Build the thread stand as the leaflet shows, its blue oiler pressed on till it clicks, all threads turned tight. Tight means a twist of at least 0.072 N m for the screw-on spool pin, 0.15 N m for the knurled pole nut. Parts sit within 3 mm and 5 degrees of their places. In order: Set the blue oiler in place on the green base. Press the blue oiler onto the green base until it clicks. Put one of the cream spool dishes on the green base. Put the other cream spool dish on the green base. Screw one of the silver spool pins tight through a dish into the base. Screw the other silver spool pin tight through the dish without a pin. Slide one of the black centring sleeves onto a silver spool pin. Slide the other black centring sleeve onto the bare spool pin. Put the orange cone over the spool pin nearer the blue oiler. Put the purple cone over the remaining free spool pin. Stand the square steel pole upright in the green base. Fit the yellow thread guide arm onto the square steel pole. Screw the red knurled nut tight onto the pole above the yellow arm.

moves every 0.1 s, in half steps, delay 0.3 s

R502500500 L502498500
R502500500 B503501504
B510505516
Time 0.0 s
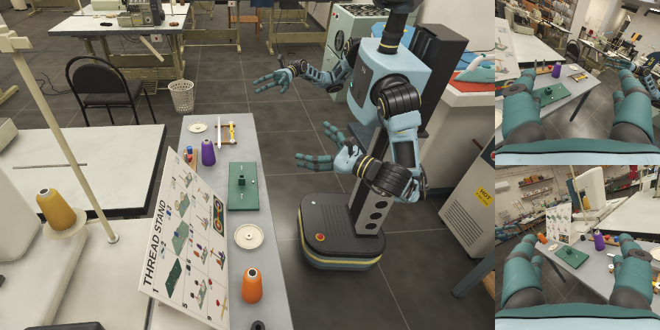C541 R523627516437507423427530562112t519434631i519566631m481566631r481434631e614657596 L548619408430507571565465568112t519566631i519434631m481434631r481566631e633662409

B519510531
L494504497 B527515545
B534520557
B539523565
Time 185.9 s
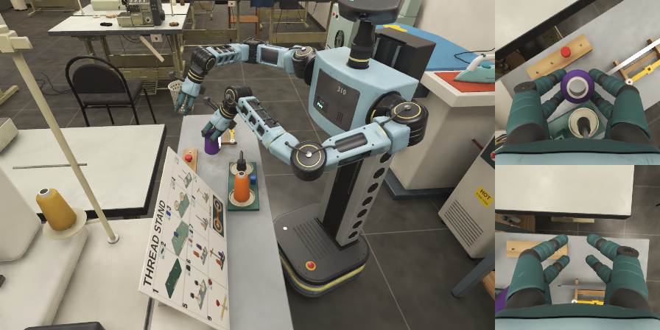C541 R435641497452588494486500599025t518479631i519521631m481521631r481480631e507607561 L470644462453584526547500588029t519523630i519477631m481475631r481524631e543622390

L601482472
L584502480498496498500
L552520487
L527528494
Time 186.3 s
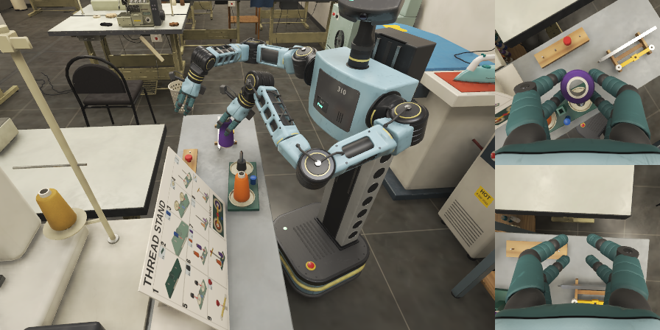C541 R435641497452588494486500599025t518479631i519521631m481521631r481480631e507607561 L487634456452584524544500590029t519523630i519477631m481475631r481524631e547622381

L510524497
hold
hold
hold
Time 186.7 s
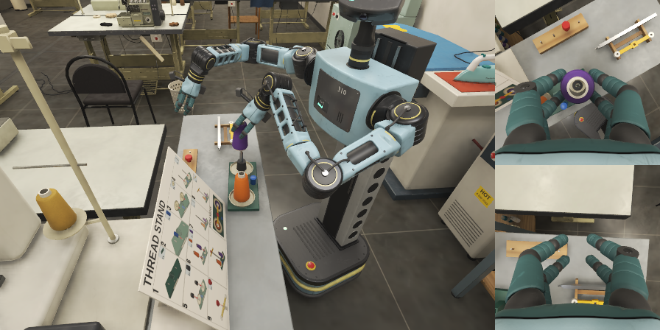C541 R435641497452588494486500599025t518479631i519521631m481521631r481480631e507607560 L496638454452585523543500590029t519523630i519477631m481475631r481524631e549625378

hold
L502504500499500496500
L502512500497500492500
L502534500
L502556498497500495500
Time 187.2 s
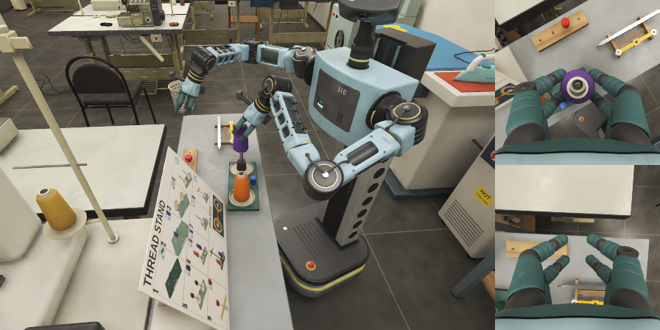C541 R435641497452588494486500599025t518479631i519521631m481521631r481480631e507607560 L496639454452585523543500590029t519523630i519477631m481475631r481524631e549625378

L502572498
L502578498
L504580499e522530491
L504574499e522526491
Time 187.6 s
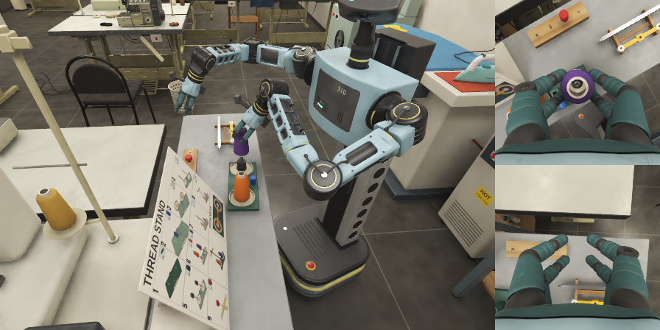C541 R435641497452588494486500599025t518479631i519521631m481521631r481480631e507607560 L496646454456587521543500590029t519523630i519477631m481475631r481524631e551629378

L504558499t499490497r500480493e515520494
L502538498
L502518498
L502506498
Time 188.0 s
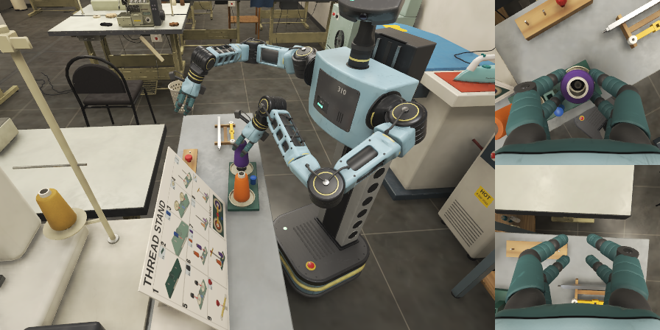C541 R435641497452588494486500599025t518479631i519521631m481521631r481480631e507607561 L496659454456587521543500590029t519523630i519477631m481475631r481524631e554634377

hold
hold
Lt500492498i500512496m500515495r500485495
Lt500497499i500504499m500505499r500495499
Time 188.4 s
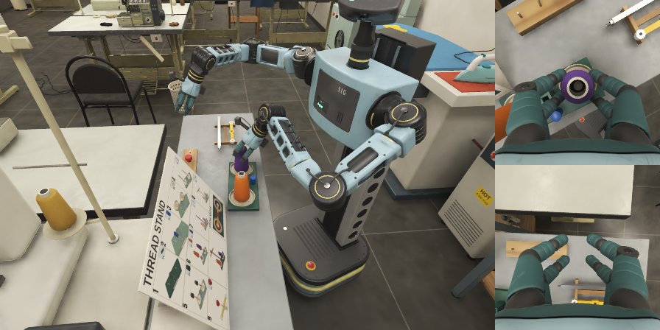C541 R435641497452588494486500599025t518479631i519521631m481521631r481480631e507607560 L496663454456587521543500590030t519523630i519477631m481475631r481524631e555635377

Lt500501500i500499500m500499500r500501500
Lt500503500i500497500m500497500r500503500
Lt500505500i500495500m500495500r500505500
Lt500516500i500485500m500486499r500515499
Lt500514500r500513499
Lt500509500i500490500m500491500r500509500
Lm500497500
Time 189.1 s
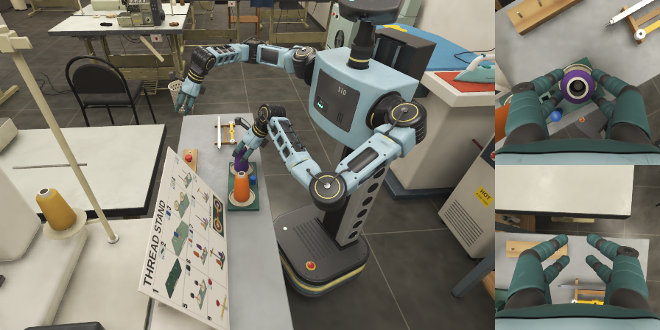C541 R435641497452588494486500599025t518479631i519521631m481521631r481480631e507607560 L496663454456587521543500590043t519530631i519471631m481469631r481530631e555635377

hold
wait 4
R516490486501488496500e496490497 L507480497r500499500
R535484471504472488500 L511460495
R565490457507448479500 L518434490500496500500
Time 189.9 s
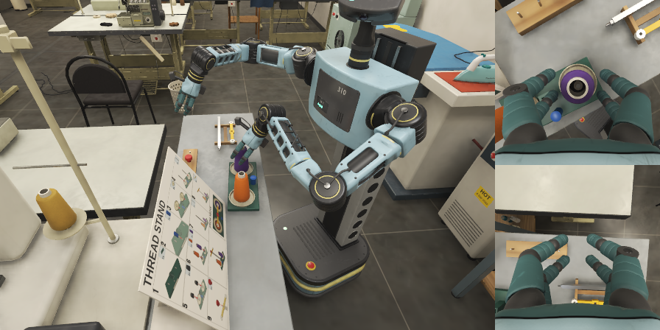C541 R435641497452588494486500599025t518479631i519521631m481521631r481480631e507607560 L496663454456587521543500590061t519539631i519461631m481461631r481539631e555635377

R590506450512428471500 L523416483500492500500
R608526467517414468500 L526410461500486498500
R612542492521406467500 L526418435500478498500e505468466
R603554527527404467500 L522444404500472498500
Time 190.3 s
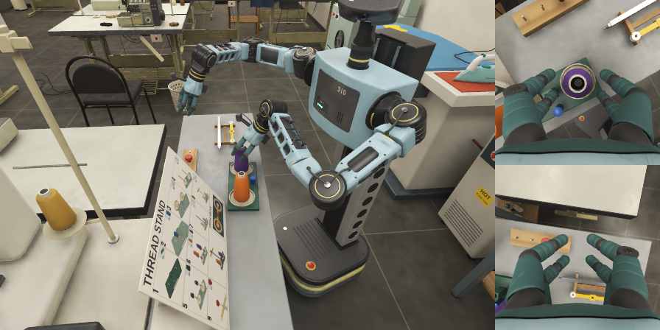C541 R444640491464592486461499592025t518479631i519521631m481521631r481480631e506605560 L498654452455587520541500591061t519539631i519461631m481461631r481539631e553632376

R587560555533402470500 L517472383498468498500
R566570576536402477500 L512496372498466498500
R548580586539402481500 L509508370498464498500
R531594579538410487500 L509518370498462498500
